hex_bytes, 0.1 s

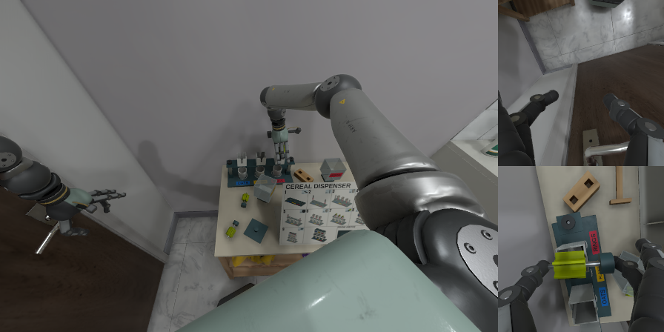R 172 588 632, 24 97 0, -4 1 -100, 81, tips 0 -52 145, 23 78 145, 0 46 146, -23 79 145. L -510 532 233, 0 100 0, -30 0 -95, 60, tips 0 40 145, 23 -103 129, 0 -38 147, -23 -102 129. Base. Head -25 48. Camera 810, 0 75 67, 100 0 0

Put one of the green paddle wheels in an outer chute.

7F57FC8128058097AB7A2800800800800800800800800800800800800800800800800800800836800800800800800800800800800800800800800800800800800
